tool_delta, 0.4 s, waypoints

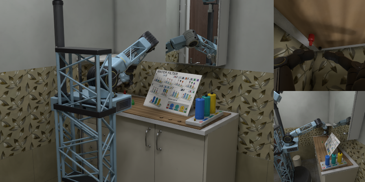R -121 544 2775, -27 78 56, -90 0 -44, 22, tips 0 -24 158, 30 125 157, 0 21 160, -30 125 157. Base. Camera 1493, 0 20 98, 100 0 0

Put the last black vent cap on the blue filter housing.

R441504600484496480501t500500500i500500499m500501500r500500500 B500500500
